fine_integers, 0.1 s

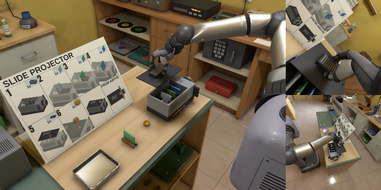R 528 -299 956, -1 0 -100, 99 -10 -1, 32, tips 13 17 104, 20 62 105, 5 62 105, -8 35 47. Base. Camera 101 423 1483, 45 -65 -62, -82 -57 0
52755,-29895,95619,-23258,-20985,104,3230,1270,1710,10444,1964,6201,10517,528,6200,10501,-841,3529,4716,0,0,0

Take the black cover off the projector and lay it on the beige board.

59735,-31833,94870,-23233,-21151,-21,1749,1468,4213,9722,1811,4835,10210,441,4977,10124,-839,3526,4719,3,-15,0
